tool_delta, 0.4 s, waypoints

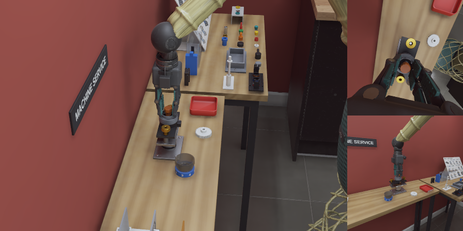R -24 842 1294, 0 100 1, 99 0 -15, 32. Camera 1002, 0 56 83, 100 1 0

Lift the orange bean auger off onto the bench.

R499500501500501425483
